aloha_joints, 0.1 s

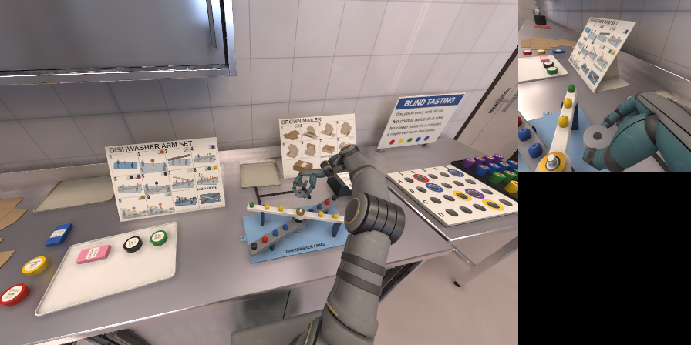R joints 43 46 19 59 35 95 -58, 492 -108 138, -41 48 -78, 75 66 1, 16, tips 13 19 104, 13 59 105, 5 38 53. Torso joints 518. Base. Camera 25 141 620, 78 -16 -61, -20 -98 0
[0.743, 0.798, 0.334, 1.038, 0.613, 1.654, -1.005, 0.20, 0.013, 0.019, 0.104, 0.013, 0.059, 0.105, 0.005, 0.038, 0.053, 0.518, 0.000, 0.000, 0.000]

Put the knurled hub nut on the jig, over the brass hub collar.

[0.772, 0.787, 0.336, 1.032, 0.579, 1.756, -1.064, 0.02, 0.014, 0.035, 0.101, 0.015, 0.044, 0.101, 0.005, 0.038, 0.054, 0.518, 0.000, 0.000, 0.000]
